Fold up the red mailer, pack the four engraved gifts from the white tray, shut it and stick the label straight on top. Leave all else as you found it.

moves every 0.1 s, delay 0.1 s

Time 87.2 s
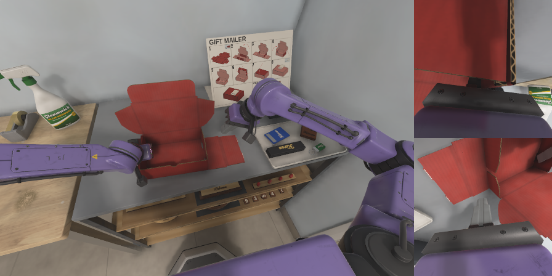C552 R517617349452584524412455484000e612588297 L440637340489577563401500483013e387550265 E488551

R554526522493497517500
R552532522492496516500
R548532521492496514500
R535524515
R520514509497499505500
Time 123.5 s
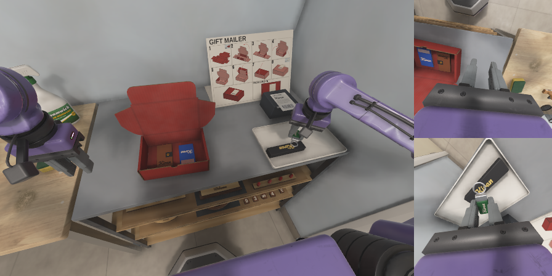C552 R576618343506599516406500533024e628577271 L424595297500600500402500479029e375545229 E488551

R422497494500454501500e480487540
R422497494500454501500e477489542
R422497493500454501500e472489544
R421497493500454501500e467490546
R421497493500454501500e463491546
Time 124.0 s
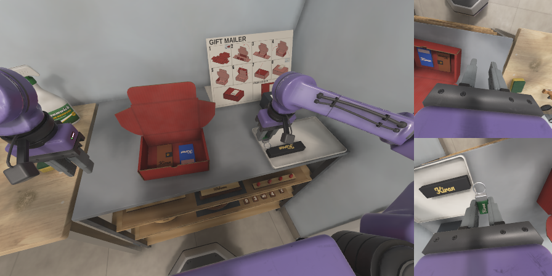C552 R546617341497599516404501473024e620572286 L424596297500600500402500479029e375545229 E488551

R421496493500454501500e457491546
R422496494500454501500e455495544
R423496493500454501500
R423497493500454501500
R424497492500454501500e442502537
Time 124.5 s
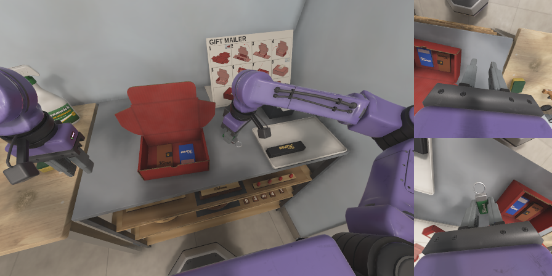C552 R517616338488599511436500423024e605568304 L424596297500600500402500479029e375545229 E488551

R424498493500455501500e438505534
R425498497500455501500e435508530
R427500501500456501500e434511525
R434509506500459501500e435517520
R443522508500465501500
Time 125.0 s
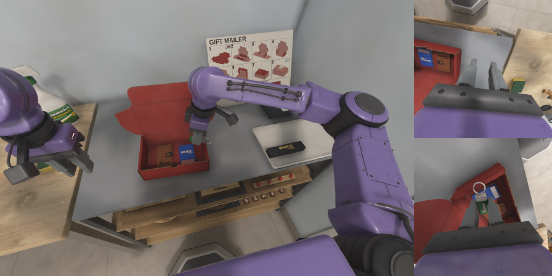C552 R489616337485599501490500400024e581570317 L424596297500600500402500479029e375545229 E488551

R460544508500476501500
R477560505501486501500e478536504
R490558503e491534501
R497544502501498501500e500527499
R500524501
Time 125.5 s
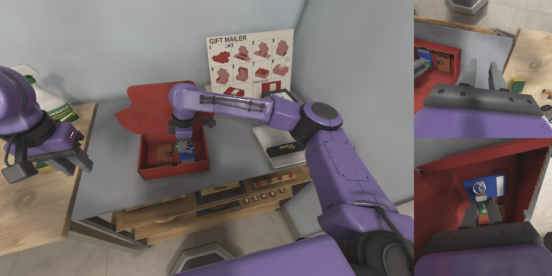C552 R476631339484599497517500402024e566579320 L424595297500600500402500479029e375544229 E488551

hold
hold
R500502500
hold
hold
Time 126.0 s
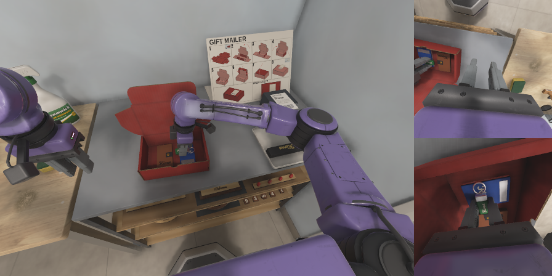C552 R476637339484599497517500401024e567584320 L424596297500600500402500479029e375545229 E488551

R500500500500500500510
hold
hold
hold
R500498500
R500492500
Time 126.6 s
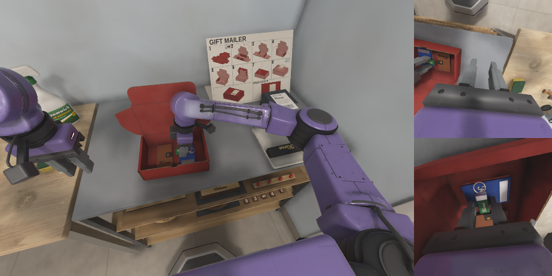C552 R476637339484599497517500401034e566584320 L424596297500600500402500479029e375545229 E488551

R500484500
R500473500
R500464500e500482501
R500458500e499478500
R504456499500500500513e503478499
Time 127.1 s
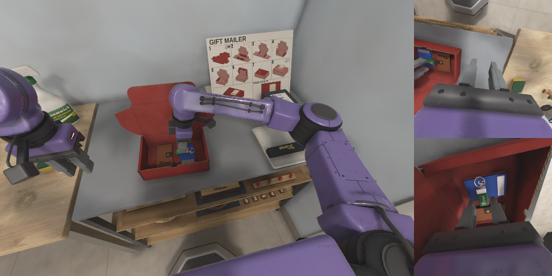C552 R476629339484599497517500401034e566580320 L424596297500600500402500479029e375545229 E488551

R524463494e520481497
R547472489500499499503e543488492
R568482490e563493485
R579489493500498498500e570498479
R583496499500498498500e571502473
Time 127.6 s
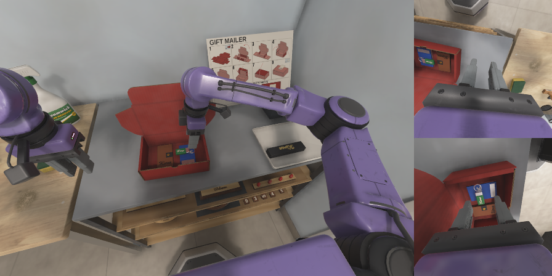C552 R489617337484599498518501402049e576574319 L424596297500600500402500479029e375545229 E488551

R584500502e568505468
R584503505499498497500e564506464
R585504506499498497500e561506459
R585504506e555504456
R585505506500498498500e551505453
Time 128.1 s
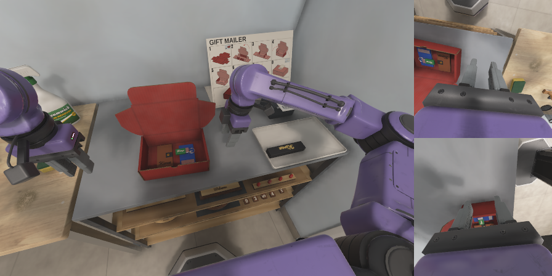C552 R521616338486599498520501402049e602575307 L424596297500600500402500479029e375545229 E488551

R585505506500498498500e546505451
R585504505500497497500e541504450
R585504506e535503451
R585504506500498497500
R585505506500498498500
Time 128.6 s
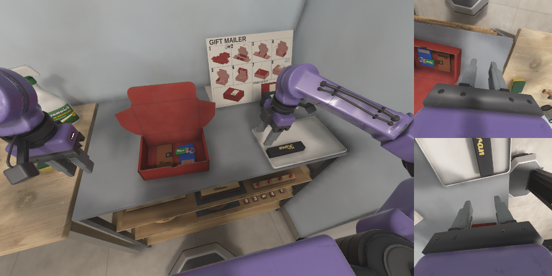C552 R552618341488599498523501403049e619577288 L424596297500600500402500479029e375545229 E488551

R581505505500498498500
R561503503
R536502502
hold
hold
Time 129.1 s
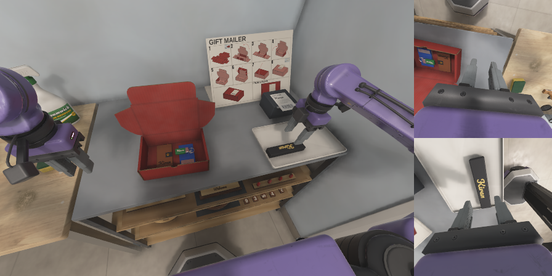C552 R576619342489599498525500403049e627577274 L424595297500600500402500479029e374545229 E488551

hold
hold
R497519499
R494537499
R493555499
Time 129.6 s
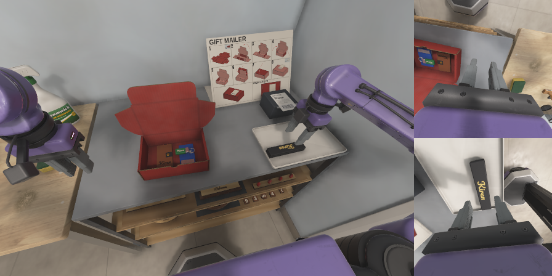C552 R577621342490599498525500403049e627577274 L424596297500600500402500479029e375545229 E488551

R495558500500501500500
R497548499
R499533499
hold
hold
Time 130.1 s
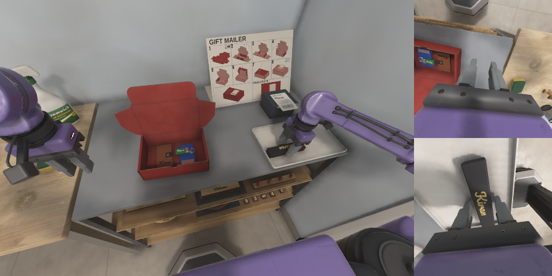C552 R575639342490599497524500403049e627579274 L424596297500600500402500479029e375545229 E488551

hold
R500501500500500500480
hold
hold
hold
R500500500500500500492
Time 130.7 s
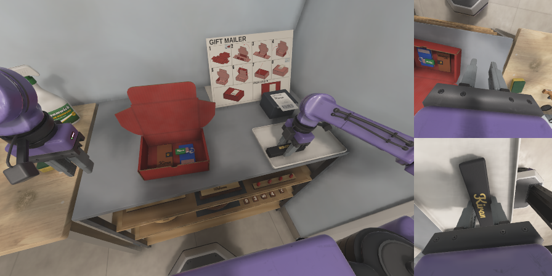C552 R575640342490599497524500403035e627579274 L424596297500600500402500479029e375545229 E488551

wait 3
R500499500
R500492500
R500483500
R500470500
R500460500
R500452500
R500451500
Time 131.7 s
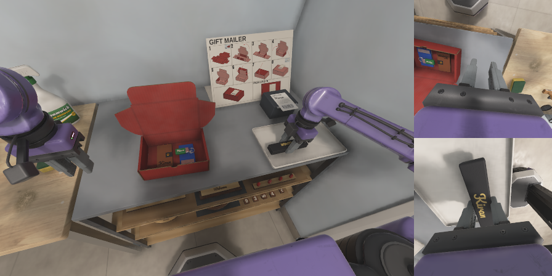C552 R575633342490599497524500403035e627578273 L424596297500600500402500479029e375545229 E488551

R500463500
hold
R500491500
hold
hold
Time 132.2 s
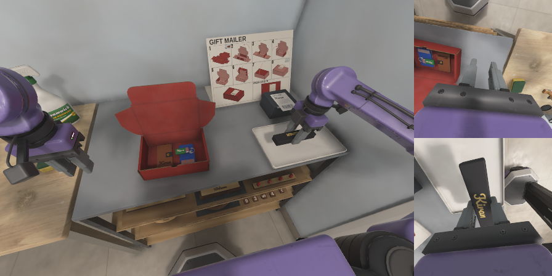C552 R575620342490599497524500403035e627577274 L424596297500600500402500479029e375545229 E488551

hold
R473498498
R446497496500501500500e488501529
R422495494e480501543
R412495493500502500500e472501550
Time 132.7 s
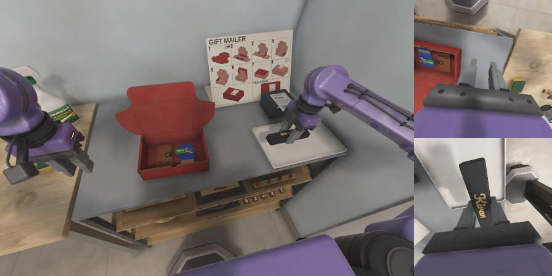C552 R567619342490599497524500403035e625577277 L424595297500600500402500479029e374545229 E488551

R409494492
R409494492
R410494492500502501500
R410494492e444492553
R409494492501502500500e438492550
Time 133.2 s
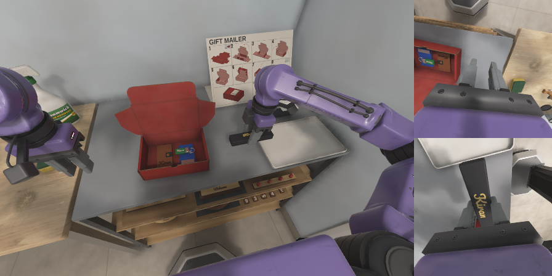C552 R533617339490600497522499402035e612576298 L424595297500600500402500479029e375545229 E488551

R408494492501502500500e432492546
R409495491e429492540
R409496490500502501500e427491533
R410497485e425490526
R411499481501502501500e422493520
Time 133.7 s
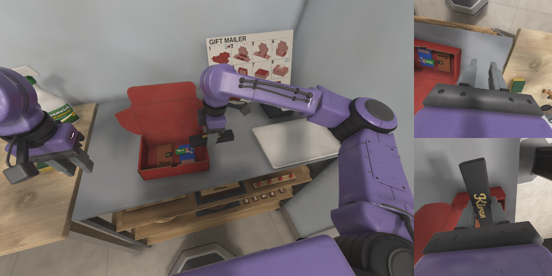C552 R499616336491600497519499402035e587572315 L424596297500600500402500479029e375545229 E488551

R414507478501502501500e425497513
R421518478e428506508
R442541483e447519504
R464558489e470531502
R484558495e487533501 Le500502500
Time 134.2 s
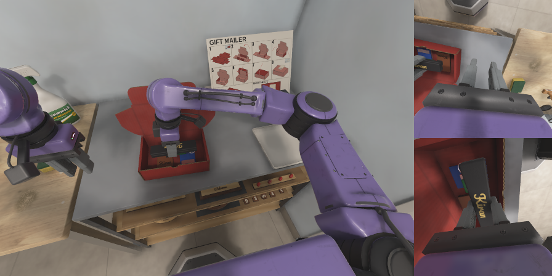C552 R469622328491600498517499402035e559572321 L424596297500600500402500479029e375545229 E488551

R495545499
hold
R501512501
hold
hold
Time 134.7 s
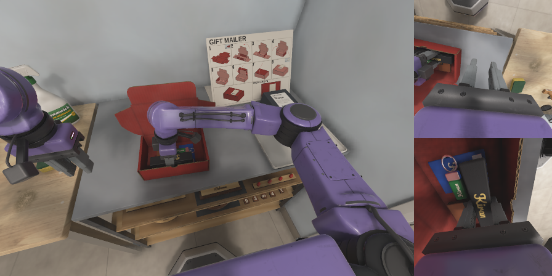C552 R466636327490599498517500402035e556581321 L424595297500600500402500479029e375545229 E488551

hold
hold
R500500500500500500510
hold
hold
hold
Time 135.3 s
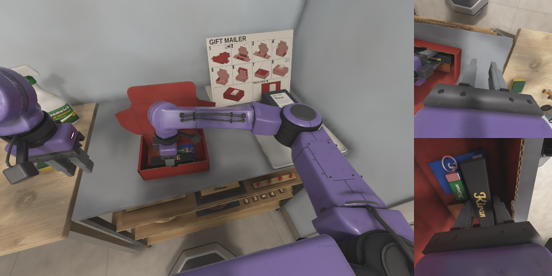C552 R467636328490599498517500402045e556581321 L424595297500600500402500479029e375545229 E488551

R500496500
R500489500
R500479500 L504505509505500501500
R500469500e500483500 L511515526512501502500
R500462500e498481500 L518524543520501504500
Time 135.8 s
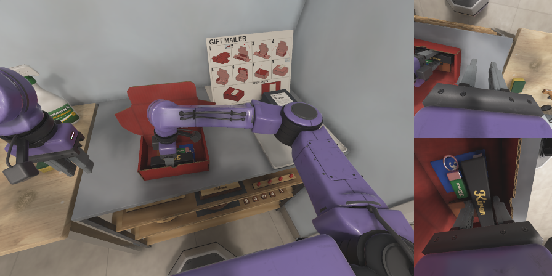C552 R467634328490599498517500402045e556579321 L424596298500600501402500479029e375545229 E488551

R500458500 L523530554525502505500e506498528
R513462503500500500493 L525531559528502505500e508499531
R534470508 L526532559530502505500e510501533
R555477514500500500485 L526530559530502505500e513500537
R568482517 L528529559530502505500e516500542
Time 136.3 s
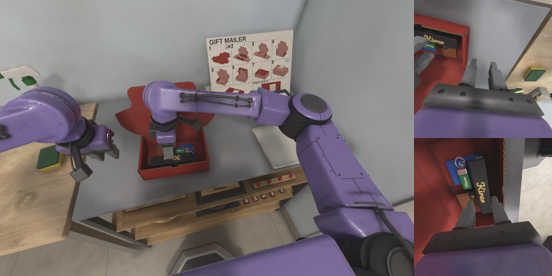C552 R470620328490599499517500402038e558573321 L431606316494595529402500480029e378544239 E488551

R568486519498500504494 L527533555528503505500e517504544
R559490517496499513500 L524539547524503504500e516510544
R548492516494498521493 L517548534518502502500
R541494515493497527500 L511556520
R538493516492497530493 L506554509506501500495
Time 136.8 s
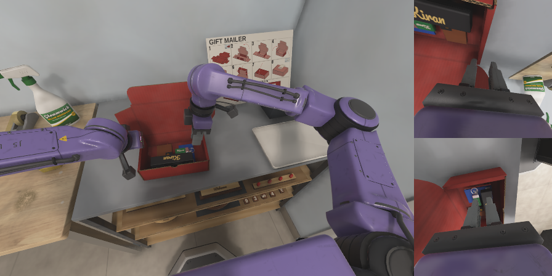C552 R492614335480598496518499402017e583575316 L440620336489580559402499482029e384545256 E488551

R537493516492497531500 L503544502
R536492517492497532497 L501528500
R535492517492498532500 L500515499
R532492519492498532495 L500506499501500500484
R527492523492498532500
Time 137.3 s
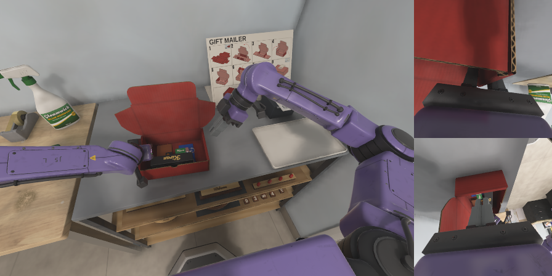C552 R506611341443581484523497403004e605585304 L441635338489577563401500483024e386551264 E488551

R518493528492498533500e509521487 L500502500500500500500
R509493534493498533500e496525498
R501494538493498533500
R496495541493498533500
R494496542492498533500
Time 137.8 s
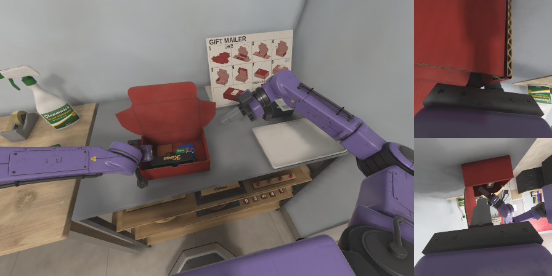C552 R513608351416548475527498404000e609593299 L441635338489577563401500483013e386551264 E488551

R493496543492498533500e462522523
R494496537493498527500
R495498524496499518500
R497498512
hold
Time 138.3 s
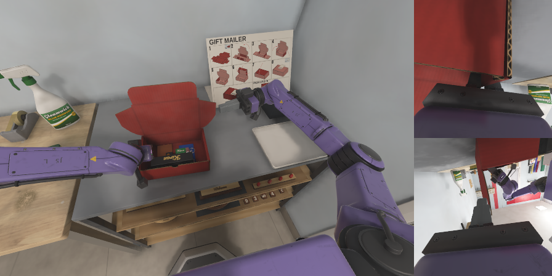C552 R511607366405510469531500405000e597601306 L441635338489577563401500483013e386551264 E488551

hold
hold
hold
hold
R488500496
R476499492501500500510
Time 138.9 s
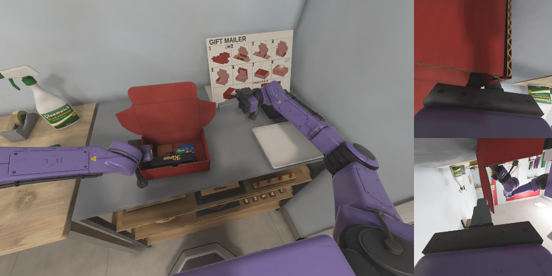C552 R511606367405507470530500405000e596602307 L441635338489577563401500483013e386551264 E488551

R469498486503500501507
R469497480506500501521
R476497474510500502500
R480495471512500502530
R476493478506500501500
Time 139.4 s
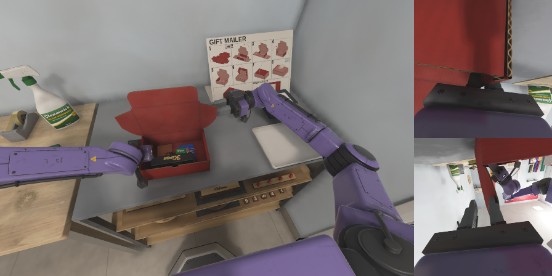C552 R501605361405508470530507405041e596602306 L441635338489577563401500483013e386551264 E488551

R469491486500500500500e493504503
R464492491496504500500
R465494493496509501494
R467496492498510501500
R469498492499508501490
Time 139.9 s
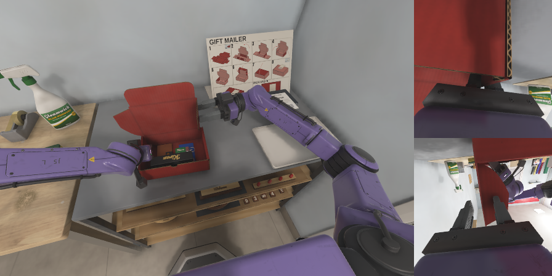C552 R490603355404508474526508404040e596604305 L441635338491577564401502483013e385552263 E488551

R468499492
R469499493499503500487
R477500496
R486500498500501500487
R494500499500500500500
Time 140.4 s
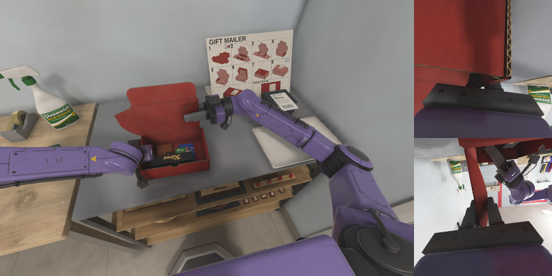C552 R479602353402507480521508402012e594605306 L441635338489577563402500483013e386551264 E488551

R497501499500499500494
R498501500500499500494
R498501500501500500495
R498502496506501501500
R499502492512501502500
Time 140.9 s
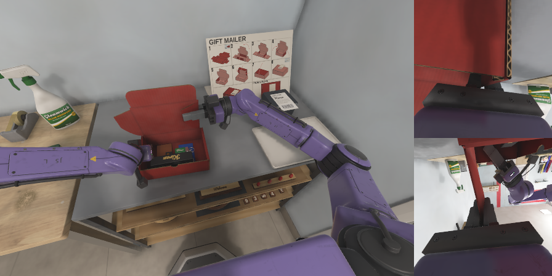C552 R479602352403508478523508403010e593604307 L441635338489577563402500483013e386552264 E488551

R500503488517502503500
R500504487518501504500 L501501500500500500510
R500504490514501503500 L501499500500500500506
R499503495509501502500 L501497500500500500513
L502494500
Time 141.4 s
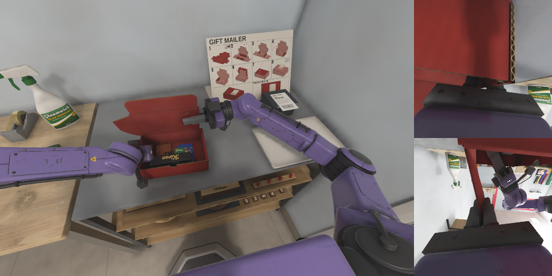C552 R480603348402508480521526406010e596606304 L441636338489577563401500483020e386552264 E488551

L502490498
L503475489
R500500500 L503458480e492482475
L502445473500501500500e487479463
L498442472500504500492e482485456
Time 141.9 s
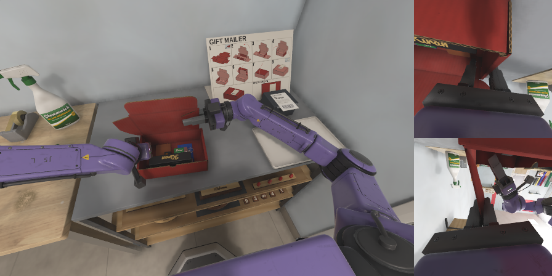C552 R479604348402508480521528406010e596606304 L442627335489577563401501483031e385548261 E488551

Re499503499 L485454480500512500500
L471468491499520500484
L459480500499527500500
L453485504500530500493
L452487505501532500500
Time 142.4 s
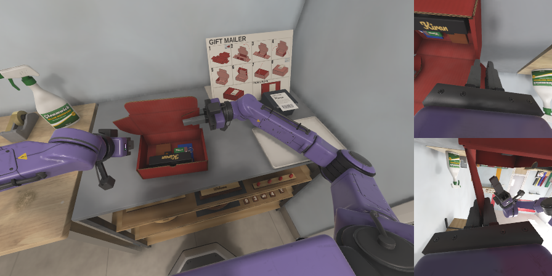C552 R480603348402508480521528406010e596607304 L434612330503577564400500503007e374551241 E488551

L452487505501532500493
L452487505501532500500
L453488504501530500500
L465491503501523500500
hold
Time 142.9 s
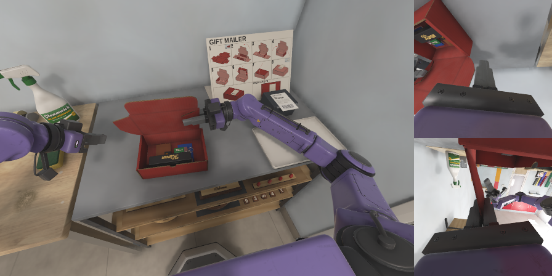C552 R480603348402508480521528406010e596607304 L416608331528577557410501543000e367567223 E488551

hold
hold
hold
hold
L507497513500501500500
L514494526500502500500
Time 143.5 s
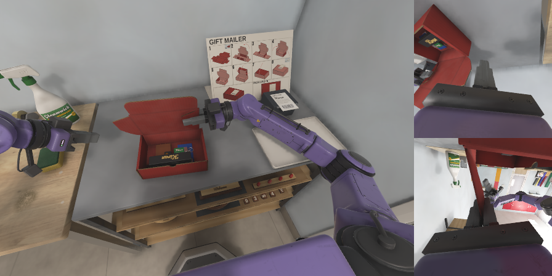C552 R479603348402508480521529407010e596607304 L413607331533577555413501550000e367568222 E488551

L522491537
L526490542
L529490541501501500500e516473546
L531490536501501500500e516478541
L530495518
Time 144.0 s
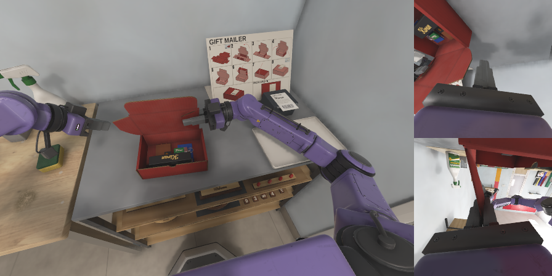C552 R479604348402508480521528406010e596607303 L420604343534577554414501552000e370558235 E488551

L527501499
L520505484
L513507477
L510507475
L511508476
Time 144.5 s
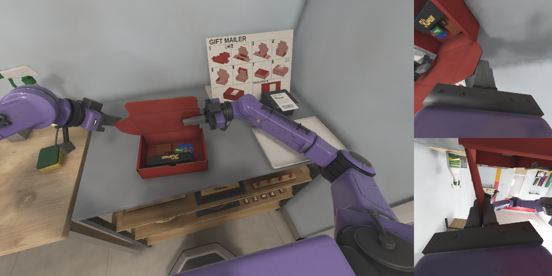C552 R480603348402508480521529406010e596607304 L429604345534577555415500552000e372554240 E488551

L513508478
L514507480500501500500
L514506485500507500500
L513505490500514500500
L512504494499521500500
